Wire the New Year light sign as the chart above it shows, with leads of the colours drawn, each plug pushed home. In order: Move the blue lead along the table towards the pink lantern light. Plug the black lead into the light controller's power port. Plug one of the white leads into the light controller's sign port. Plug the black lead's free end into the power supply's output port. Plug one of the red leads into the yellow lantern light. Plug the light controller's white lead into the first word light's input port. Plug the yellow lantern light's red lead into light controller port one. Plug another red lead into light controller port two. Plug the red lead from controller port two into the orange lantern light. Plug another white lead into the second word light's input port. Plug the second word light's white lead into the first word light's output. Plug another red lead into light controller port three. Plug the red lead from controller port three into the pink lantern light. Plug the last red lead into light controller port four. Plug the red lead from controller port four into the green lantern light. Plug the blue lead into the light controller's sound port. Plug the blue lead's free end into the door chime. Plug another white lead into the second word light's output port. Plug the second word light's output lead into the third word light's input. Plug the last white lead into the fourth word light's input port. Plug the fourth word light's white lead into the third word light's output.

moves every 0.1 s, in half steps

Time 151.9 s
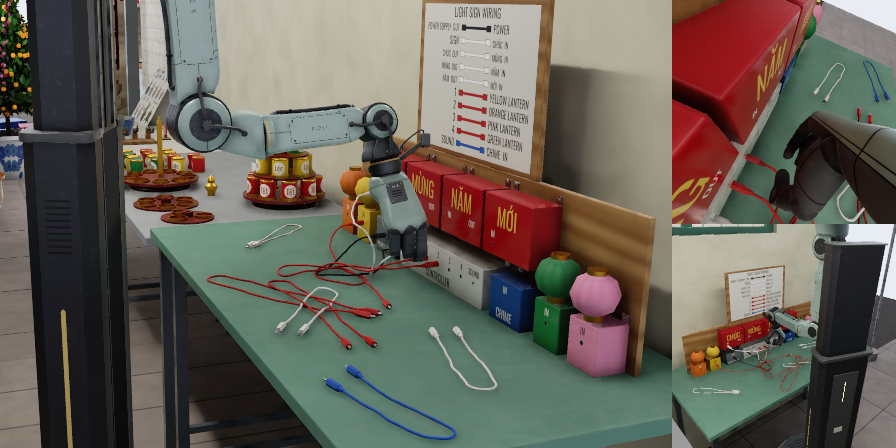C513 R537615683510590543527539412009t522536629i524576630m508552589r487548579e440548650

R478512475490546501500
R478512475488550502500
R482512476488552504500
R483512478489552506500
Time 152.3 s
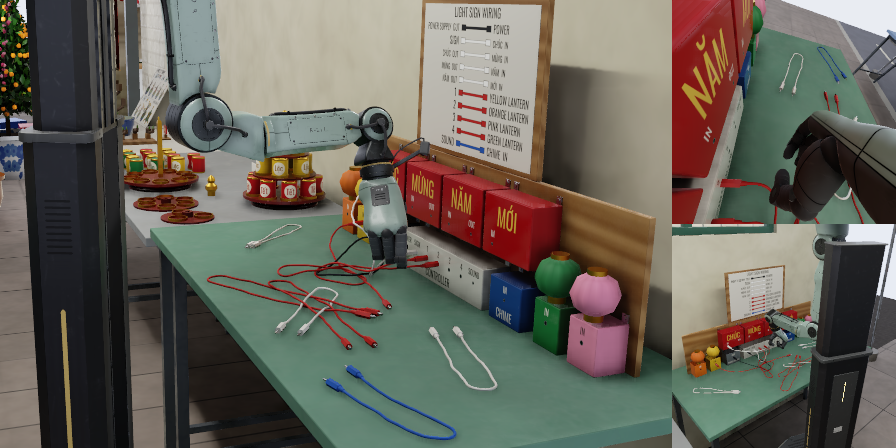C513 R533617677523593530492532406009t522536629i524577630m508552589r487548579e441548651

R485510480489552506500
R485510480491552507500
R485508478491554507500
R482510476491554509500
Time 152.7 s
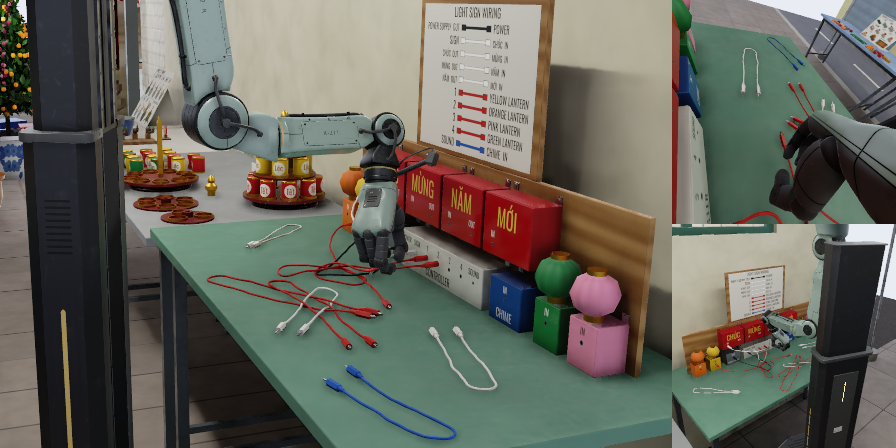C513 R529620671527595512454524415009t522536629i524577630m508552589r487548579e448548655

R484510476491552509500
R482512476494550511500
R482512474496546511500
R484510474497534508500
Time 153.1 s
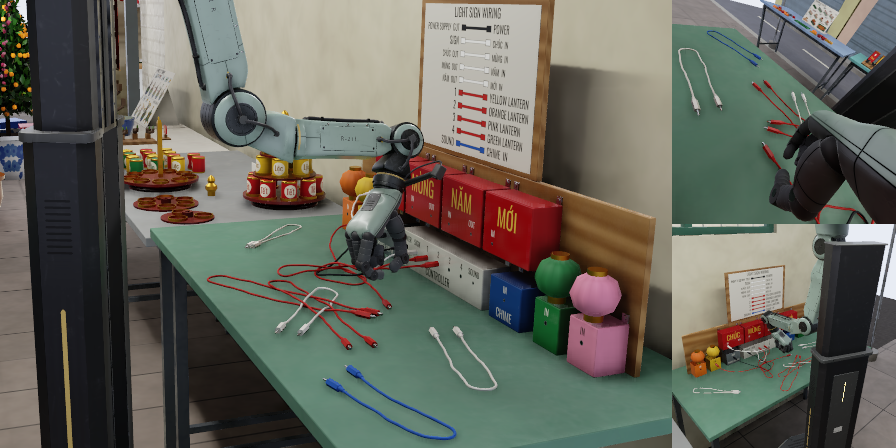C513 R525622665523597497424516438009t522536629i524577630m508552589r487548579e455546657

R485510478499522504500
R490504487498510502500
hold
R500500500500500500500
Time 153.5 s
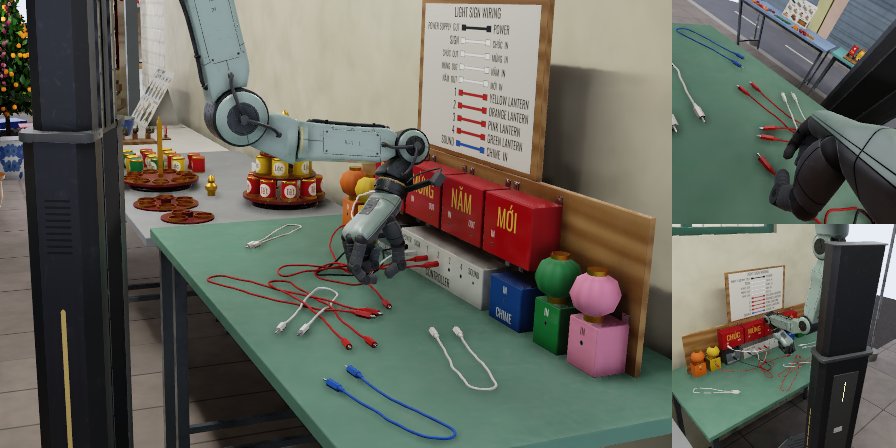C513 R523623662520598494417514445009t522536629i524577630m508552589r487548579e456546656

hold
hold
hold
hold
R504514489
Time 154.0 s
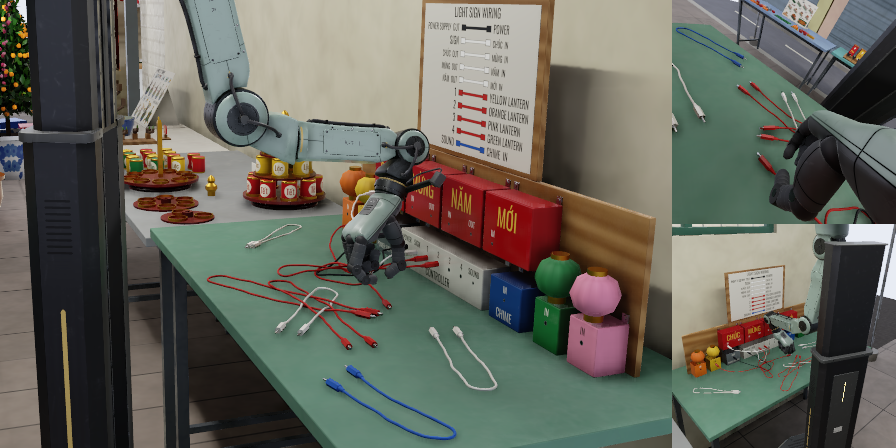C513 R523624662520598494417514446009t522536629i524577630m508552589r487548579e456546656

R509528480500498500500
R509534480
R506536485500498500500
R503530492
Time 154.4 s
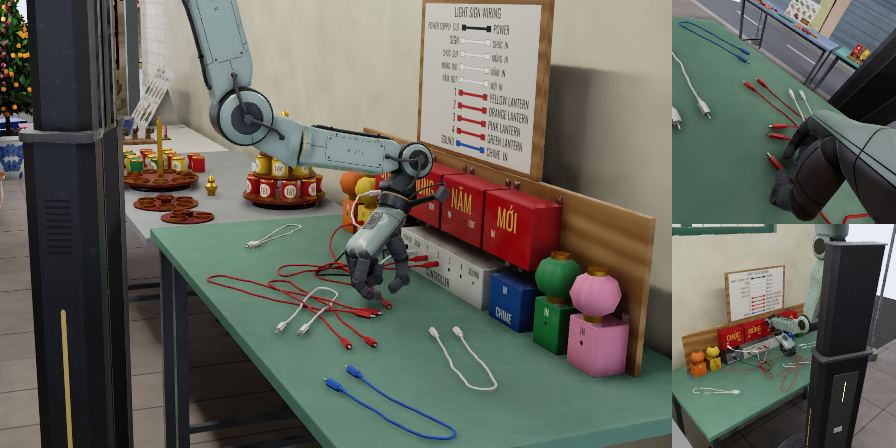C513 R525631658520598495418514445009t522536629i524577630m508552589r487548579e458546656

R502522498
R500510500
hold
R500500500
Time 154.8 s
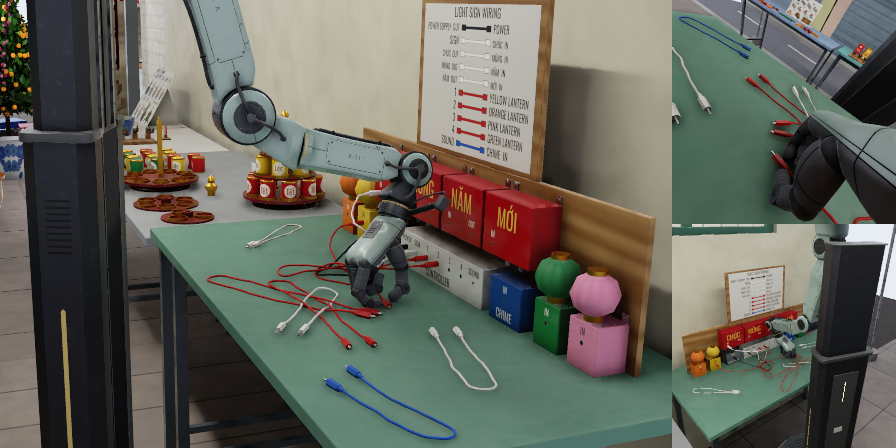C513 R525634658520598495418514444009t522536629i524576630m508552589r487548579e459546656

hold
Rt500501500i500499500
Rt500504500i500496501
R500502500
Ri501495500
Rt500502500i501495500
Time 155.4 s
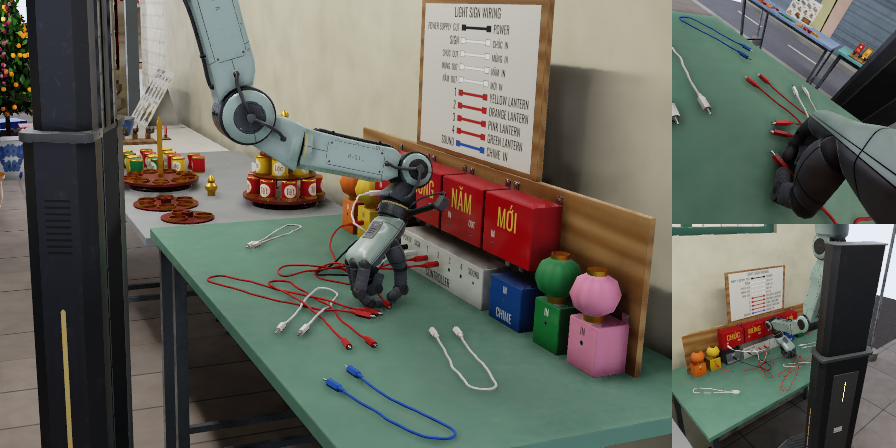C513 R525634657520598495418514444003t522540629i524572631m508552589r487548579e459546656

Ri501495500
Rt500503500i500495500
Rt500499500i499500500
Rt500503498i500498498m500500499r500500499
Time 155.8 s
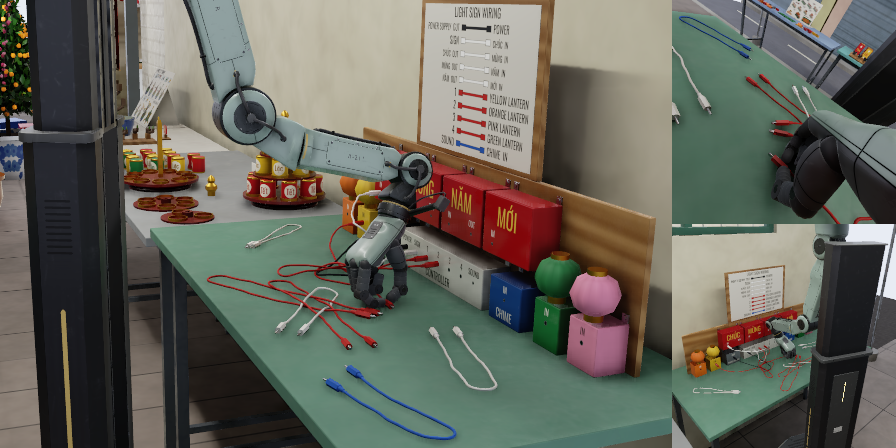C513 R525634658520598495418514444000t522541629i524568631m508552589r487548579e459546656

Rm500500498r500501498
Rt501504499i501496499m500500497
Rr500500498
Rt501504498m500500498r500500498
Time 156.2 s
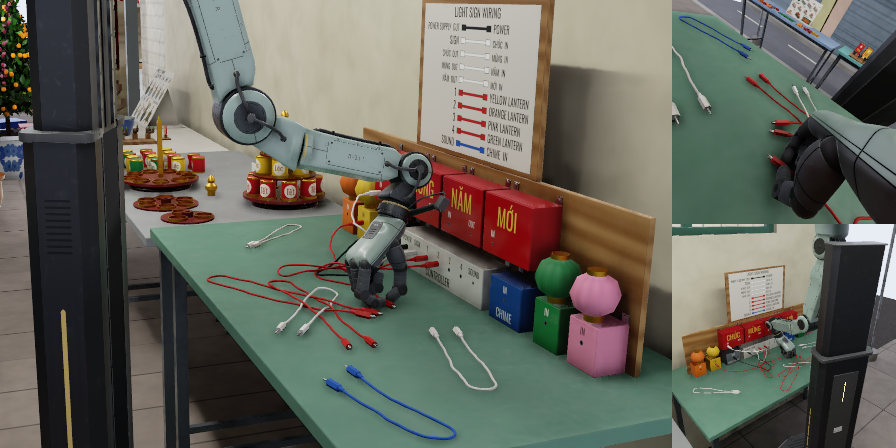C513 R525634658520598495418514444000t522542628i525566630m508553587r487549577e459546656

Rt500505498i500496499m500500498
Rt500506497i500495498
R500498500r500500499
R493478507504496499500t501507497i501494497m500500499
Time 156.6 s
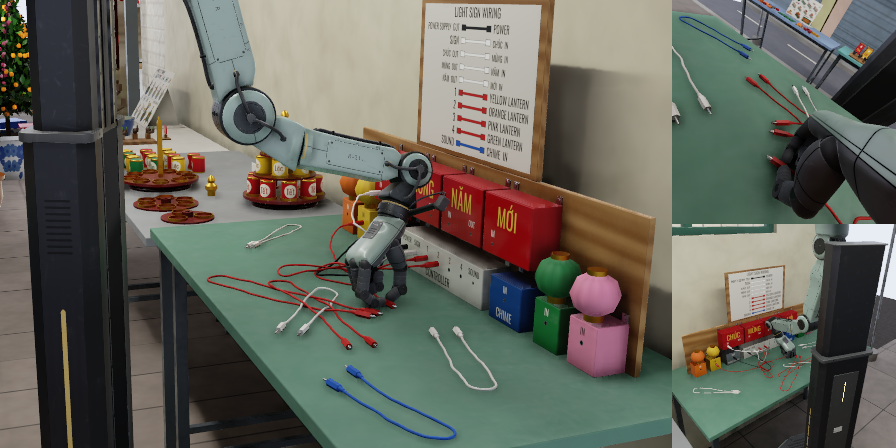C513 R525634658520598495418514444000t522543628i525566630m508553585r487549576e459546656

R484456514508490497500t501508497i501493497r500500498
R468446527511486494500
R455446541515484494500t502509496i502491496m500500498
R447456550518482495500t502510496i502490495r500501499
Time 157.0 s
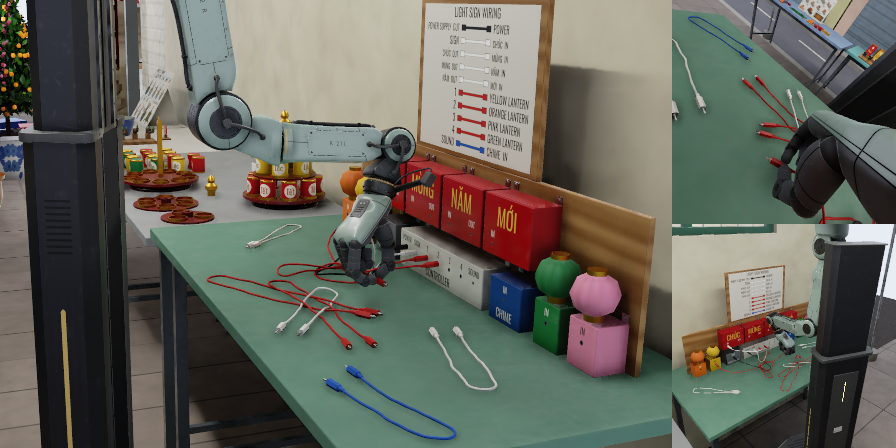C513 R519623664524597505424522438000t522543629i525566631m508553584r487549574e447548653

R444468557518480495500
R446478562520476495500t502511495i502490494m500500499
R447482566521474495500t502512494i502489493r500500499
R452486570521474495500
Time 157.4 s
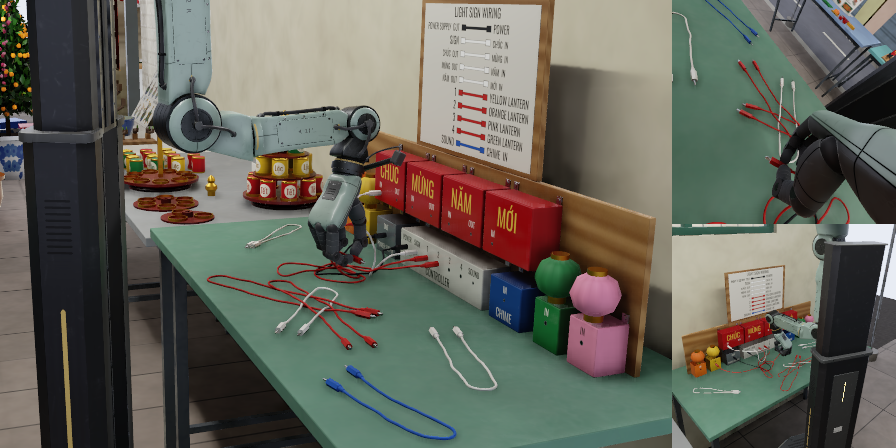C513 R507617678525594522437534430000t522543629i526566631m508553582r487550573e434548647

R456490573520474497500t502513493i502488492m500500499
R461492576520472497500
R465496580522472497500t502514493i500487492m500500499r500500499
R469498581522472499500
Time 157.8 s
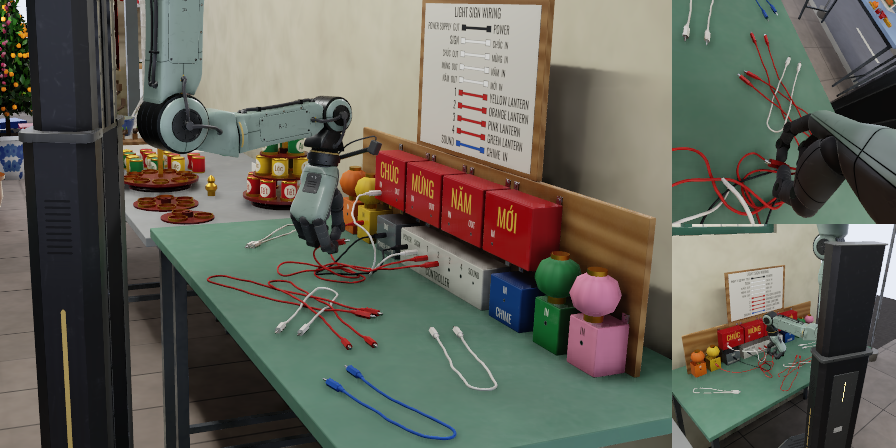C513 R498615695522589540453546424000t522544629i533564630m508553581r487550572e430548643

R469498579520470499500t504515491i495488492m500500499
R467498580518470497500
R467498582516470498500t505516491i499486491m500500499r499501499
R470498583514470498500
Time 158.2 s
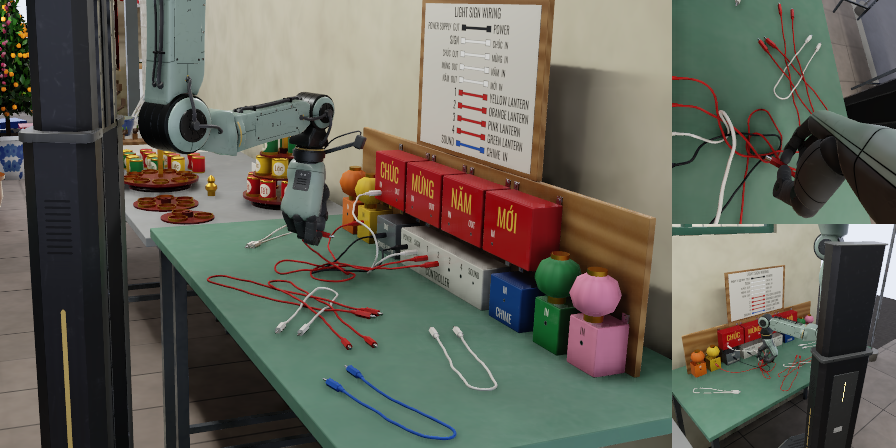C513 R491614714514583554471556422000t522544629i525566631m508553580r487550571e432548643

R472500585514472496500t504518490i503484490m500501499r500501499
R474502585512474496500
R476502586509474495500t505519489i504483489m500500499r500500499
R480504588507474493500
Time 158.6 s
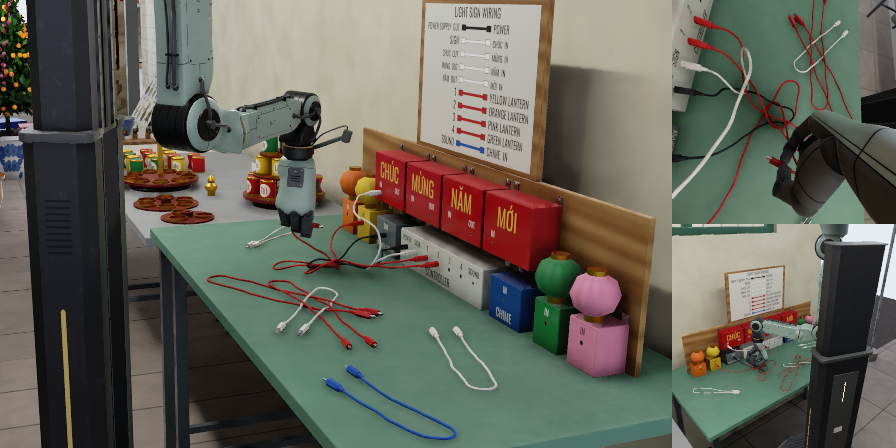C513 R486614730506579562487562422000t522544629i526566631m508554579r487551570e436548648

R484506587505476493500i503482488m500500499r500500499
R487506589505478493500t505520488i504482487m500500499
R489508589505480491500
R486508587503482490500t505521487i504481486m500500499r500501499
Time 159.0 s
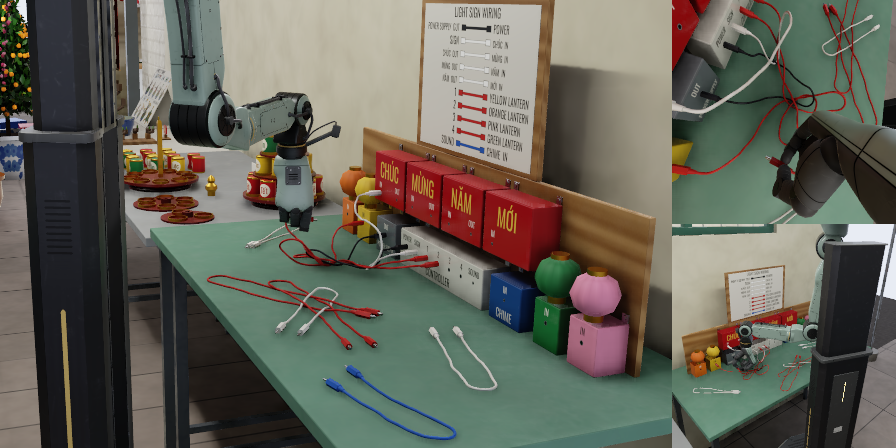C513 R482616752499576565507565424000t522544629i525566631m508553578r486551569e441548660

R484506587503484490500
R486506587503484490500t505522487i504480486m500501499
R492510586503484490500
R508512584503488490500
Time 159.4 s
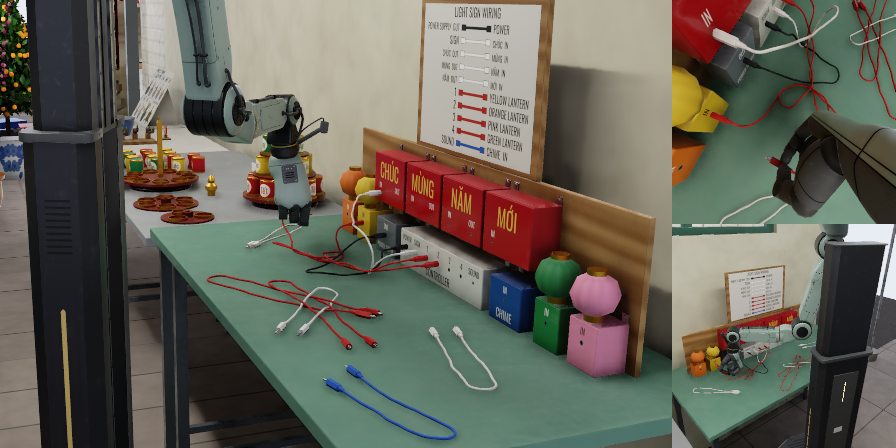C513 R479618772497575566521565427000t522544629i525566631m508554577r486552568e444545675

R524516579503490490500
R541518573503492493500
R553520561
R553516545
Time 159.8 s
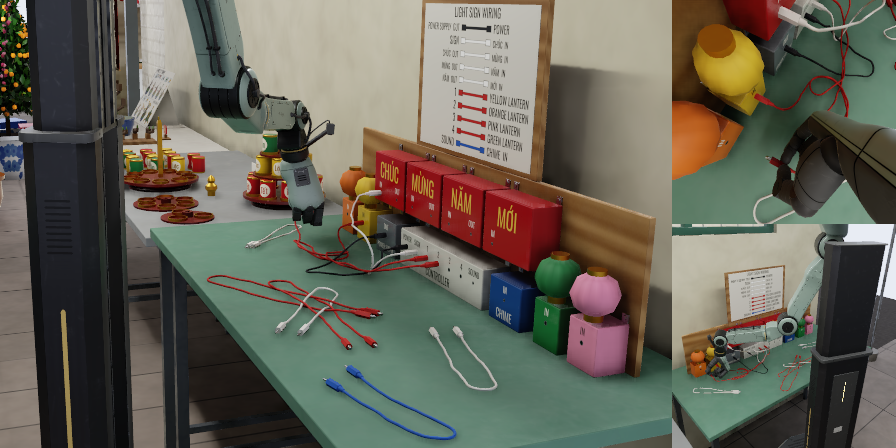C513 R487622788497574567529565429000t522544629i525566631m508554577r486552568e450538692

R541512530
R522506515
hold
hold
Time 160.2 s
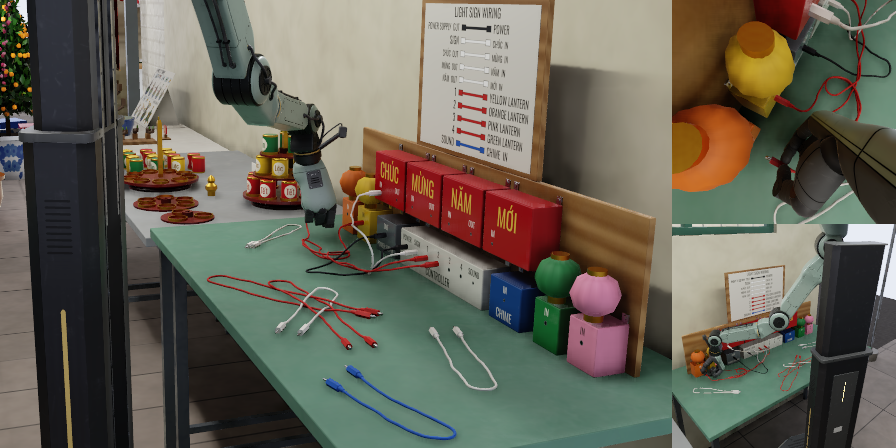C513 R492624793497574567529565429000t522544629i525566631m508554577r486552568e454534699

hold
R502500500
hold
hold
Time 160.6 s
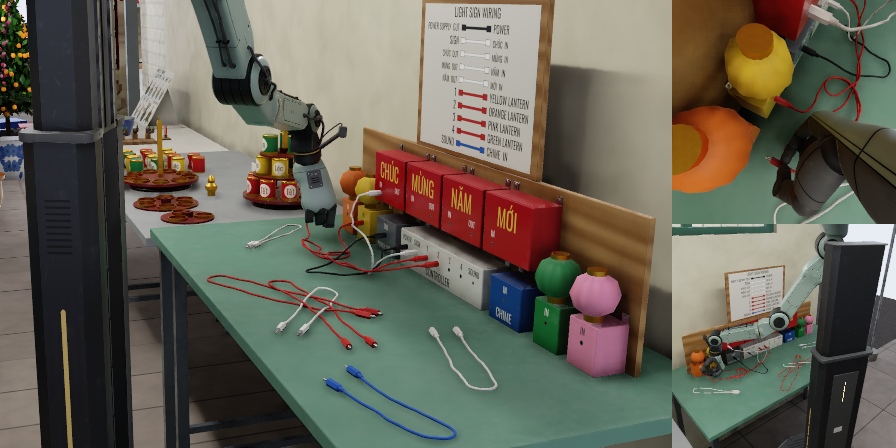C513 R492624793497574567529565429000t522544629i525566631m508554577r486552568e454534699

hold
R513500506
R528500512
R533500515
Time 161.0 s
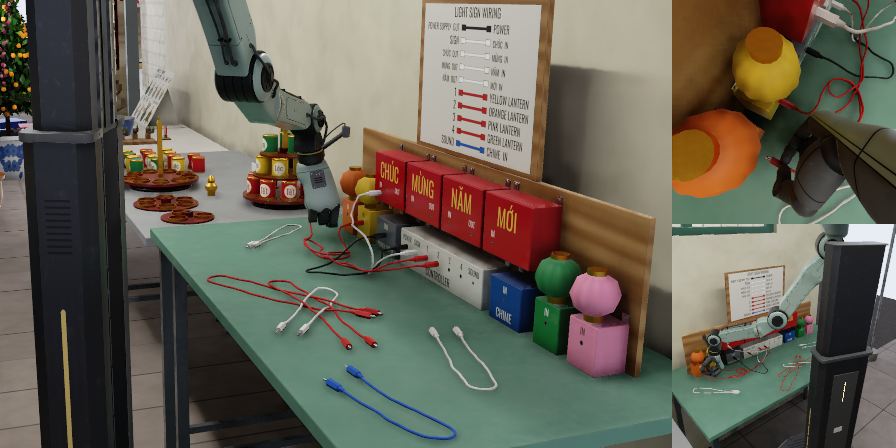C513 R495624794497574567529565429000t522544629i525566631m508554577r486552568e456532701

R528502512
R519500507
R510498503500500498500
R506498501
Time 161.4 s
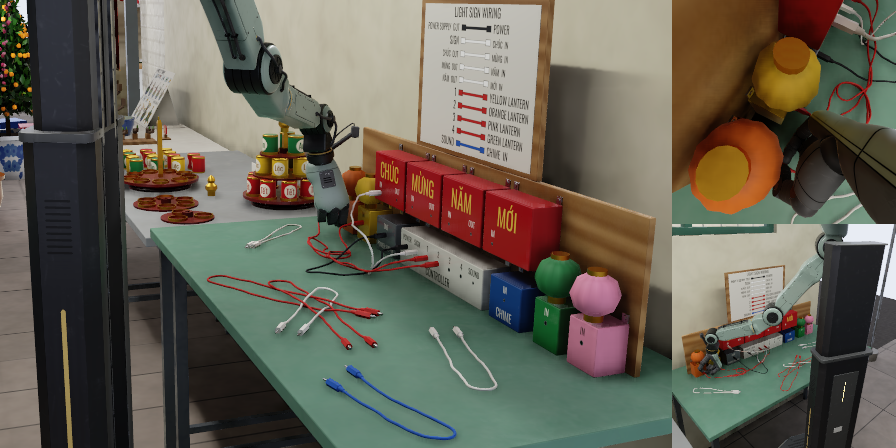C513 R500624796497574567529565429000t522544629i525566631m508554577r486552568e459529705

R506500501
R505500503
hold
hold
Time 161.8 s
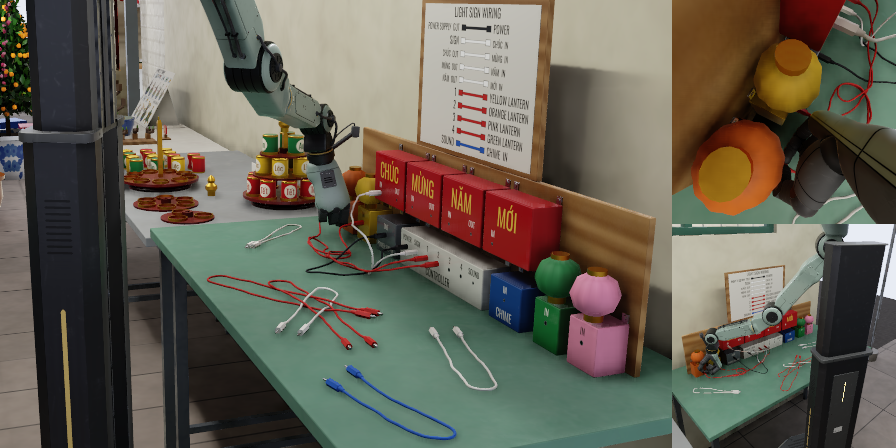C513 R500624796498575567529564429000t522544629i525566631m508554577r486552568e459528706

R504498501
R506498501
R508498503
R511498504
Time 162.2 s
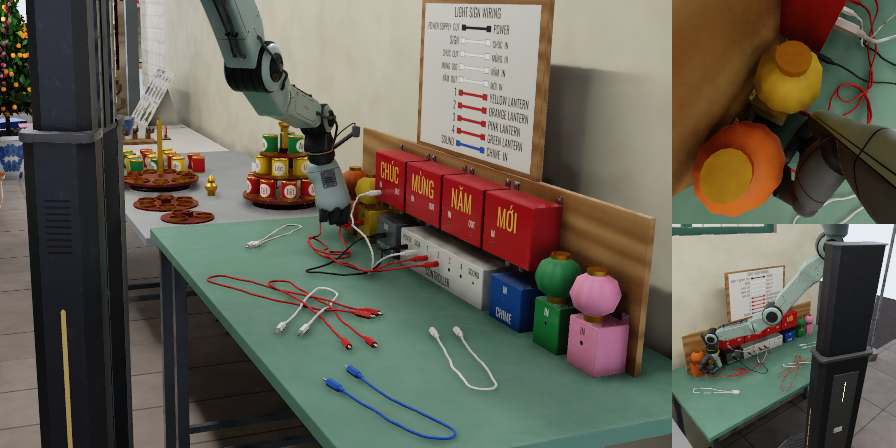C513 R501624796498575567529564429000t522544629i525566632m508554577r486552568e459528706

R513498506
R513496506
R515494506
R515494508
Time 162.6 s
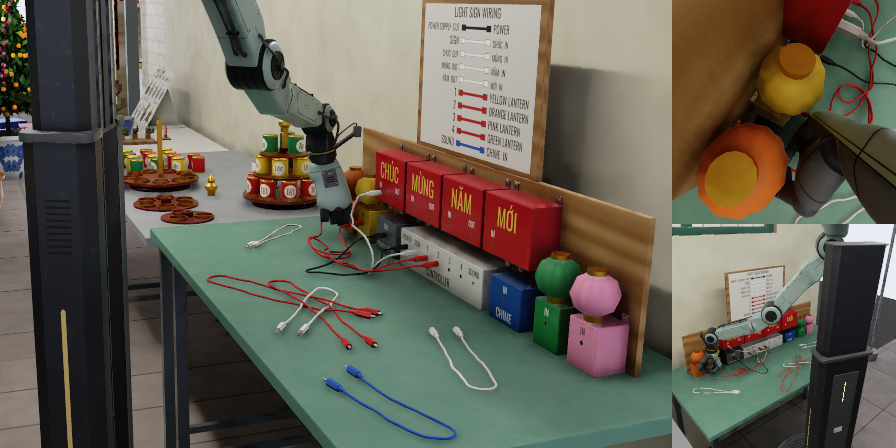C513 R501624796497575566529564429000t521544629i525566632m508554577r486552568e460527707

R518498510t507521488i505479485m500500499r500500499
R518500512
R515496508
R513490506t505521487
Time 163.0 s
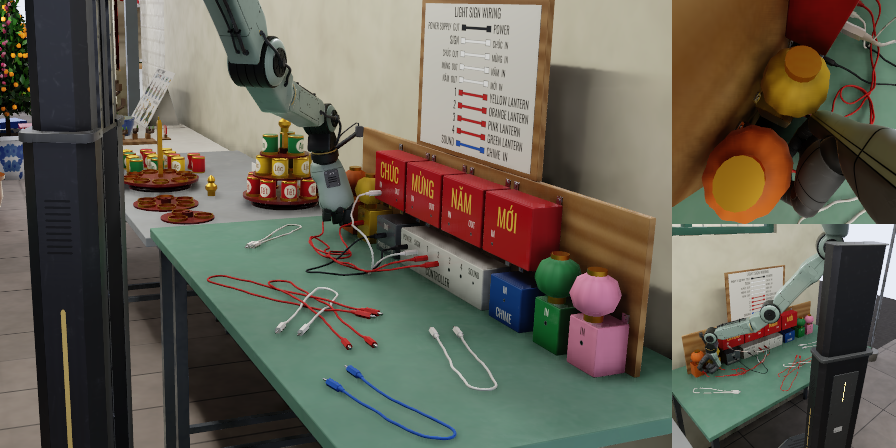C513 R503624797498575566529564429000t521544629i525566632m508554576r486552567e461526708

R511494506
R511496508
hold
hold
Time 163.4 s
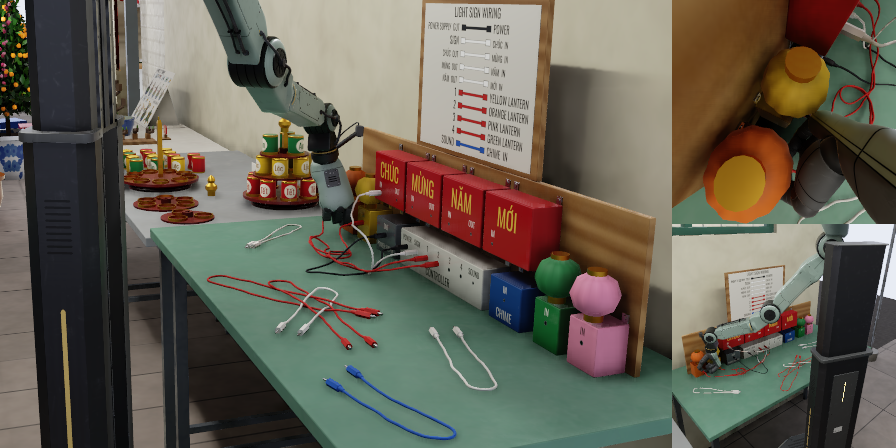C513 R503624797498575566529564429000t520544629i525566632m508554576r486552567e461526708

hold
R507498505
R500498502
R496500499
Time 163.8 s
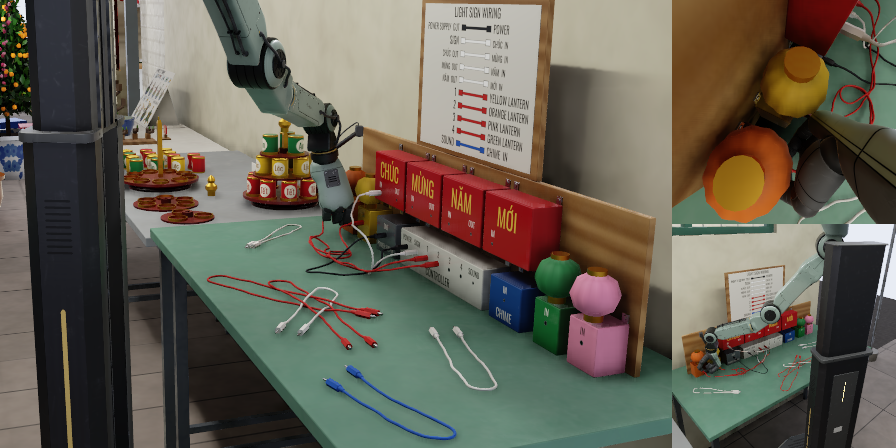C513 R503624797498575567529564429000t521544629i525566632m508554576r486552567e461527707

R492502497
hold
hold
R492500497
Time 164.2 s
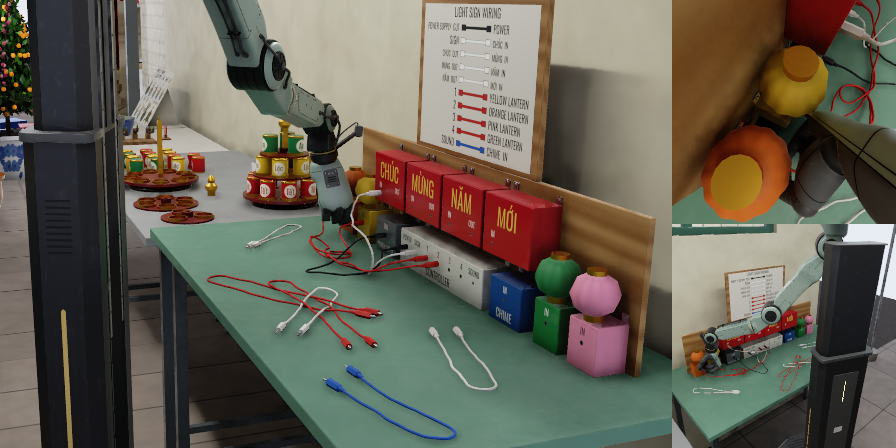C513 R502624797498574567529564429000t522544629i525566632m508554576r486552567e460527707

hold
R493502497
hold
Rt502516491i504484490
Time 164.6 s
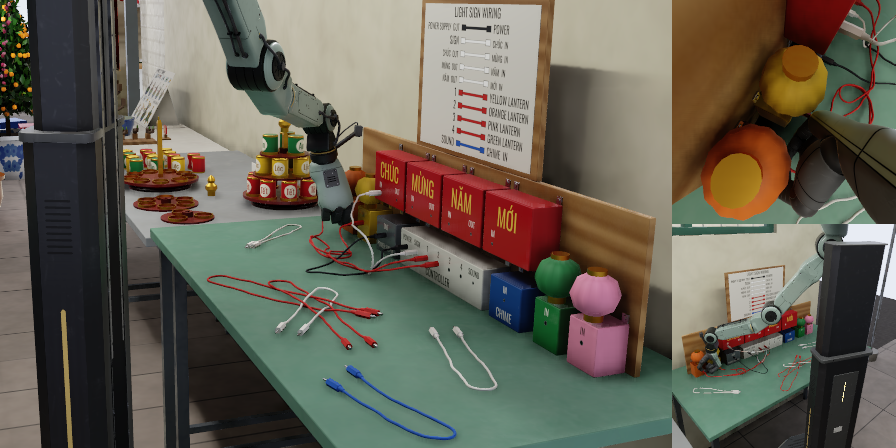C513 R502624797498574567529564429000t522544629i525566632m508554576r486552567e460527707

R495502497t500506497i501494497
Rt500499500i500501500
hold
R496502499t500499500i500501500
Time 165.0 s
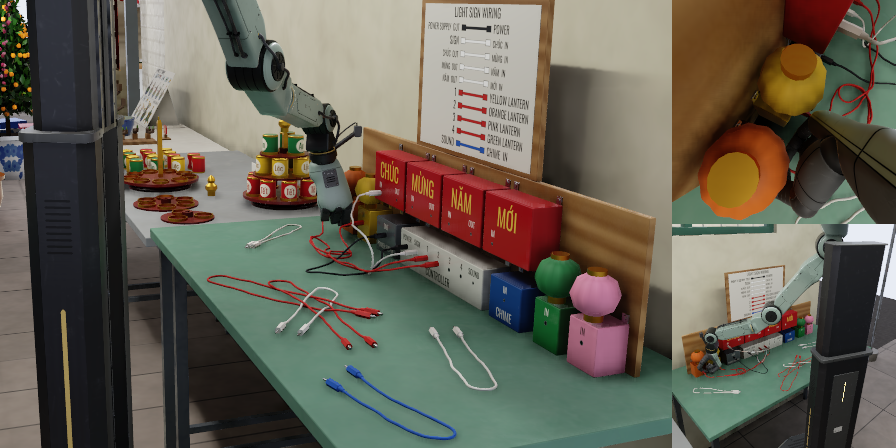C513 R501624796497574567529564429000t522543629i525567632m508554576r486552567e460527706

Rt500499500i500501500
R498498500t500496500i500503500
R485492494t500492500i499509499m500499504r500499503
R470484486t500492500i499510499m500498508r500499506
